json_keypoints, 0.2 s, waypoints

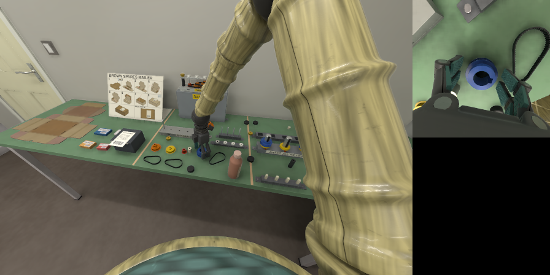R 684 -8 888, 0 -1 -100, -91 -42 0, 80. Base. Camera 135 -4 1455, 76 -4 -65, -5 -100 0
{"arm": {"points": [684.0, -7.6, 1008.4, 729.7, 12.9, 888.4, 638.8, -29.4, 888.4]}, "base": [0.0, 0.0, 0.000]}

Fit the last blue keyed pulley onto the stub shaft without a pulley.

{"arm": {"points": [683.0, -7.9, 1004.6, 728.9, 12.6, 884.7, 638.0, -29.7, 884.6]}}
